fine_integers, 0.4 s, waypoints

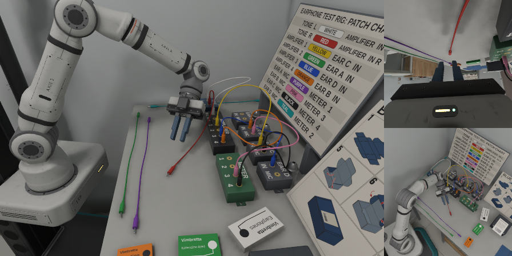R 501 58 872, -15 -76 -64, 98 -19 0, 20. Camera 640 -533 1281, -14 84 -53, 99 15 -1
50122,5842,87238,18841,15503,-8891,2018

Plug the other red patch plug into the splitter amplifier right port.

49653,-1046,81461,19519,14899,-9237,2018
